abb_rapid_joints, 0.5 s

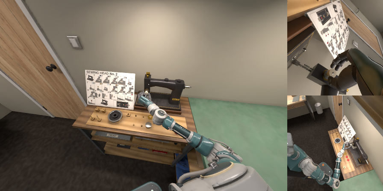R joints 7 42 -26 111 -39 -26 -12, 606 -228 175, 87 -49 1, 49 87 0, 23, tips 16 26 124, 24 63 125, 6 64 125, -10 41 58, -22 40 53. Torso joints 728. Base. Head -21 44. Camera 128 -33 654, 68 -25 -69, -35 -94 0
MoveAbsJ [7.1,42.2,-26.2,111.1,-39.0,-26.0,-11.8], vmax, fine, tool0;
g_MoveTo 22.5;
Set_thumb [15.8,25.6,124.2];
Set_index [24.0,62.7,125.2];
Set_middle [5.9,63.6,124.9];
Set_ring [-9.6,40.9,58.0];
Set_little [-21.8,39.9,52.7];
Set_torso [727.9];
Set_base [0.0,0.0,0.0];
Set_head [-20.6,43.7];

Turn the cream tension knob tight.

MoveAbsJ [41.0,52.5,-59.7,115.9,3.8,-66.8,-66.5], vmax, fine, tool0;
g_MoveTo 28.9;
Set_thumb [14.9,25.3,124.0];
Set_index [24.0,68.7,125.2];
Set_middle [5.9,68.6,124.9];
Set_ring [-9.6,39.8,63.6];
Set_little [-21.6,39.8,57.2];
Set_base [0.1,-0.1,0.0];
